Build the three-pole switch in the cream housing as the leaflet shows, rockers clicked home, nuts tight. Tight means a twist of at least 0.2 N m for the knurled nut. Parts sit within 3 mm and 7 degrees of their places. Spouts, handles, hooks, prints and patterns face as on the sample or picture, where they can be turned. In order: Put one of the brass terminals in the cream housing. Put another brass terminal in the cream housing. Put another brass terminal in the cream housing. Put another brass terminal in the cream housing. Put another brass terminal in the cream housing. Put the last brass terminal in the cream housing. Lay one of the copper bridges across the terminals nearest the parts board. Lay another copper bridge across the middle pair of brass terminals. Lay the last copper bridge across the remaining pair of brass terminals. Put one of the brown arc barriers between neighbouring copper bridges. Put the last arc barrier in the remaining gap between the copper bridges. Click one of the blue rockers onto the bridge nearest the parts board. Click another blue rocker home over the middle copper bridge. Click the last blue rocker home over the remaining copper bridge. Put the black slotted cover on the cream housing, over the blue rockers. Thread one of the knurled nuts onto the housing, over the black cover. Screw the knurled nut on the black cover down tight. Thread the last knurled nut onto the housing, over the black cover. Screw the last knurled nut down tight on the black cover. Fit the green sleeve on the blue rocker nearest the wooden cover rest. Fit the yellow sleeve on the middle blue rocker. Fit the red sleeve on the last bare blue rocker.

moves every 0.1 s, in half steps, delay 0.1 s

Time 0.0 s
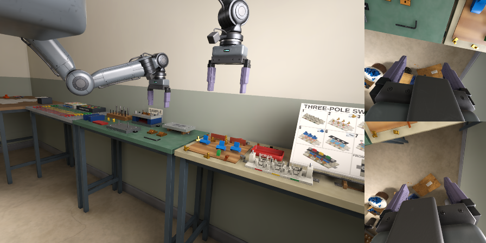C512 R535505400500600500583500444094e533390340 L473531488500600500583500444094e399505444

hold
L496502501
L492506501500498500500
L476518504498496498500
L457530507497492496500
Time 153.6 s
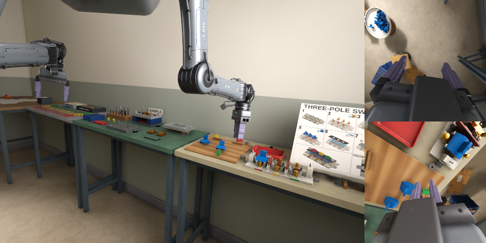C512 R569561468495599487510488401023e513496407 L353526469479597510590515540094e361489376

R444530570487566494500
R463524547491546495500
R481512523495526497500
R495506507498510498500
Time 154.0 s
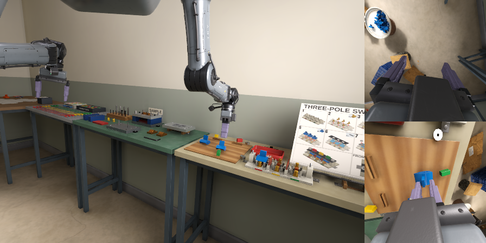C512 R557566483491598481463479410023e516494418 L352526470479597510590515540094e361489376

R498504502500502500500
hold
R500502498
R500502498
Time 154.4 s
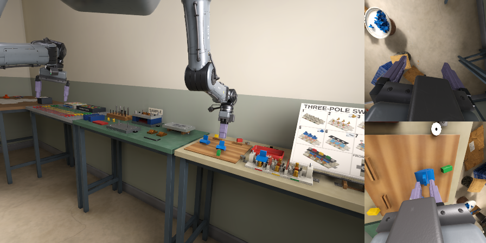C512 R556567484491598480458478412023e516494419 L353526470479597510590515540094e361489376

hold
hold
R502504500
R502508500502500502500
R502516498
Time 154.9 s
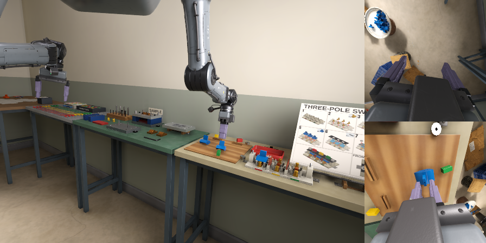C512 R556568484491598480458478412023e516494419 L353526470479597510590515540094e361489376

R497528494
R497532494
R497530494
R499520496
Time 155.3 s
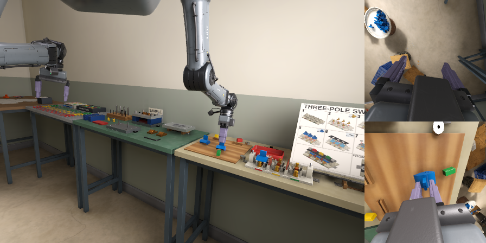C512 R556573483490598481459479411023e515494420 L353526469479597510590515540094e361489376

R500510498
hold
hold
R500500500500500500477
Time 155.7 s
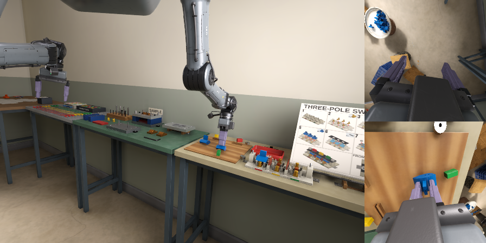C512 R556576482490598481459479411023e515494421 L353526470479597510590515540094e361489376

hold
hold
hold
hold
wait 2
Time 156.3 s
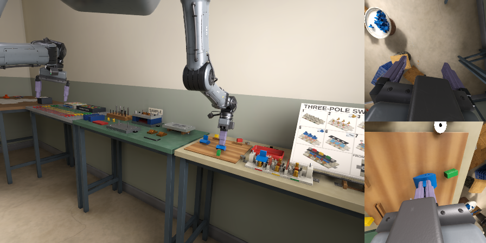C512 R556576482490598481459479411007e515494421 L353526470479597510590515540094e361489376

hold
R500494500
R500484500
R503464495
R512446486500500498500
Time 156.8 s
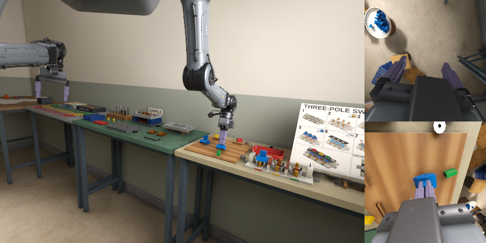C512 R556575482490598481459479411007e515494420 L353526470479597510590515540094e361489376

R531436467504502497500
R550434447506506497500
R564444433506506497500
R569456426507506495500
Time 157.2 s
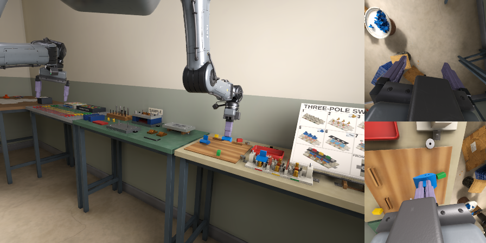C512 R562561475492598484456482412007e515495411 L353526470479597510590515540094e361489376

R571474424507506495500
R573492423505506495500
R573500425505506495500
R571500426507506495500
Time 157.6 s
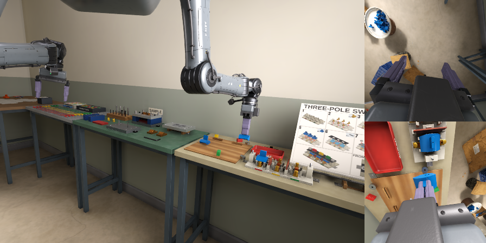C512 R578555459495599490452489413007e514496404 L353526469479597510590515540094e361489376

R571500424507506495500
R571500424507506495500
R570502430507506495500
R559508440506506497500
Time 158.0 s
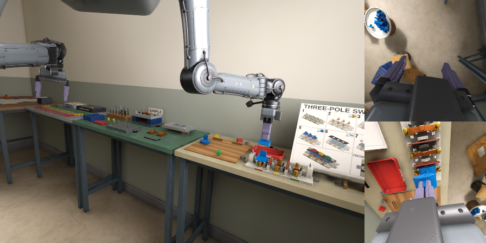C512 R594555441498600496447496415007e514496405 L353526469479597510590515540094e361489376

R540522459504504497500
R521536478504502497500
R507544491
R502544498
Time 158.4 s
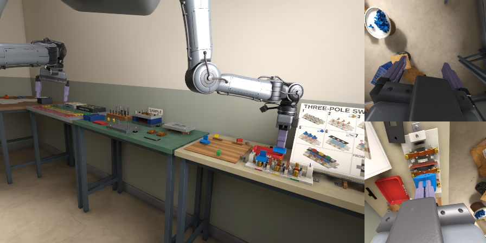C512 R603560432499600500445500417007e517495409 L353526469479597510590515540094e361489376

R502532500
R500516502
R500508502
R500506500
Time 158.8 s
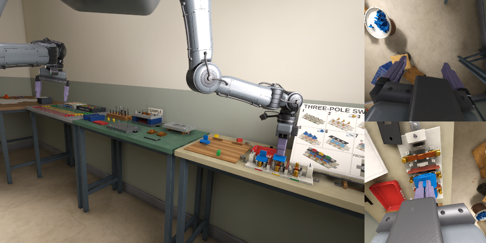C512 R604567432500600501445500417007e518495410 L353526469479597510590515540094e361489376

R500504500
hold
hold
hold
